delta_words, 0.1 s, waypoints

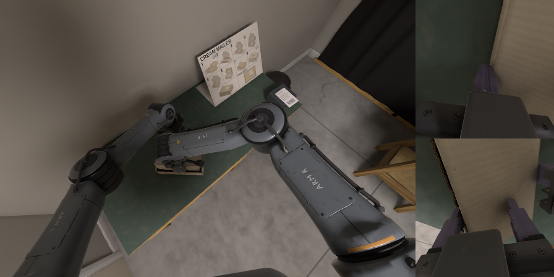R -113 768 198, 1 98 20, 2 -20 98, 71. L -136 818 323, 1 100 6, -4 6 -100, 0. Base. Head -8 68. Camera 884, 0 93 37, 100 0 0

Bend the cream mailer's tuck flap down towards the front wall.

R down 18 near 6 ccw 1 close 1 L near 1 ccw 1 B500500500 E503500
